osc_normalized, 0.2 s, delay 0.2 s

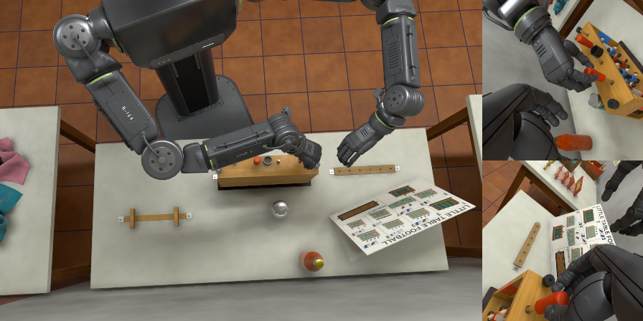R 450 211 922, 3 -8 -100, 57 82 -5, 14, tips 13 24 105, 18 50 105, 3 50 105, -11 44 102, -23 46 92. L 504 318 995, 34 0 -94, 1 100 0, 50, tips 13 -8 105, 18 -70 105, 3 -71 105, -11 -71 102, -23 -73 92. Base. Camera 597 -49 1946, -20 8 -98, 39 92 0

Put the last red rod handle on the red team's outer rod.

[-0.001, 0.001, -0.025, 0.000, 0.000, 0.000, 1.00, 0.000, 0.000, 0.000, 0.000, 0.000, 0.000, 0.000, 0.000, 0.000, 0.000, 0.000, 0.000, 0.000, 0.000, 0.000, 0.000, 0.000, 0.000, 0.000, 0.000, 0.000, -0.24, 0.000, 0.000, 0.000, 0.000, 0.000, 0.000, 0.000, 0.000, 0.000, 0.000, 0.000, 0.000, 0.000, 0.000, 0.000, 0.000, 0.000, 0.000]
